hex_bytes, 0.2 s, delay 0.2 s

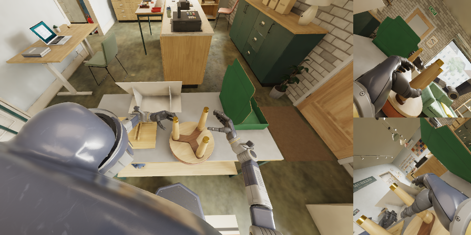R 194 532 357, -91 -3 42, 42 -20 88, 93, tips 15 -7 125, 21 100 126, 4 101 125, -13 101 122, -28 101 104. L -43 571 361, 64 -4 -77, -75 20 -63, 69, tips 15 -5 124, 21 -88 126, 4 -89 125, -13 -90 122, -27 -88 110. Base. Head 32 54. Camera 737, -1 82 58, 100 1 0

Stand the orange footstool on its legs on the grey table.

7A17F67FE80080080009D8008008008008008008008008008008008008008008007A38107FF80080080047C800800800800800800800800800800800800800800800800800800800800
